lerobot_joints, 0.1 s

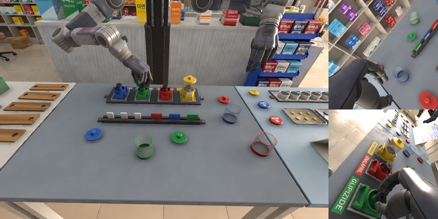R joints 55 57 -94 113 76 -67 -29, 355 -61 76, 0 0 -100, 12 99 0, 18, tips 15 31 124, 24 63 125, 7 64 125, -10 41 57, -21 40 52. L joints 95 87 -82 107 96 -62 -11, 425 373 203, 0 0 -100, -93 36 0, 29, tips 15 -25 125, 23 -69 126, 6 -69 125, -10 -40 66, -21 -39 60. Torso joints 566. Base. Camera 982 36 445, -77 1 -64, 0 100 2
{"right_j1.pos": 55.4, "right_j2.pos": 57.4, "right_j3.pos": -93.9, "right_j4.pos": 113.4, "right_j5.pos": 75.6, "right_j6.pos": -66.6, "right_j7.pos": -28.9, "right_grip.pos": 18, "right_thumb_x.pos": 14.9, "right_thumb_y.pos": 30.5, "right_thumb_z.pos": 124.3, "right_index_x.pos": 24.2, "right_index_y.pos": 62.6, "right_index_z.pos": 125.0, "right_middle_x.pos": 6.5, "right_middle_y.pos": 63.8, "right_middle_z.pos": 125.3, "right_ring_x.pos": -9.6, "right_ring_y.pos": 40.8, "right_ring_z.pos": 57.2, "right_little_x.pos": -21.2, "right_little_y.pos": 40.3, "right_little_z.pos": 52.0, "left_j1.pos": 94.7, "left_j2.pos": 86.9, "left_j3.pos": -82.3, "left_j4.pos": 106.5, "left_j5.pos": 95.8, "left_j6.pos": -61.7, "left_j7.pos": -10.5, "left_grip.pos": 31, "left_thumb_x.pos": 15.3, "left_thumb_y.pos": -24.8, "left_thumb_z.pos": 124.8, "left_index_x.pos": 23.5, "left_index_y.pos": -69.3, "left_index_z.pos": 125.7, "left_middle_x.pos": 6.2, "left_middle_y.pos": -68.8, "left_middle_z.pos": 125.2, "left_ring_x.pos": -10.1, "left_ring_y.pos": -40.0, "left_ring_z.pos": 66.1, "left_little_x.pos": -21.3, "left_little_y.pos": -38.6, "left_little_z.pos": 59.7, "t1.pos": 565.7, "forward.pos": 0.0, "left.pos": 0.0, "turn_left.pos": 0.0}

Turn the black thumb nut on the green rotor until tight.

{"right_j1.pos": 60.6, "right_j2.pos": 51.2, "right_j3.pos": -99.2, "right_j4.pos": 122.6, "right_j5.pos": 51.0, "right_j6.pos": -66.7, "right_j7.pos": 2.5, "right_grip.pos": 3, "right_thumb_x.pos": 15.9, "right_thumb_y.pos": 35.5, "right_thumb_z.pos": 123.3, "right_index_x.pos": 23.6, "right_index_y.pos": 59.8, "right_index_z.pos": 124.1, "right_middle_x.pos": 5.7, "right_middle_y.pos": 60.8, "right_middle_z.pos": 124.3, "right_ring_x.pos": -10.6, "right_ring_y.pos": 42.8, "right_ring_z.pos": 57.2, "right_little_x.pos": -21.2, "right_little_y.pos": 41.3, "right_little_z.pos": 52.0, "left_j1.pos": 94.6, "left_j2.pos": 87.0, "left_j3.pos": -82.3, "left_j4.pos": 106.4, "left_j5.pos": 95.8, "left_j6.pos": -61.7, "left_j7.pos": -10.5, "left_grip.pos": 30, "left_thumb_x.pos": 15.5, "left_thumb_y.pos": -24.6, "left_thumb_z.pos": 124.6, "left_index_x.pos": 23.5, "left_index_y.pos": -69.4, "left_index_z.pos": 125.7, "left_middle_x.pos": 6.2, "left_middle_y.pos": -68.4, "left_middle_z.pos": 125.2, "left_ring_x.pos": -10.2, "left_ring_y.pos": -40.1, "left_ring_z.pos": 65.5, "left_little_x.pos": -20.9, "left_little_y.pos": -38.7, "left_little_z.pos": 59.4, "t1.pos": 565.5, "forward.pos": -0.2, "left.pos": 0.1, "turn_left.pos": 0.0}
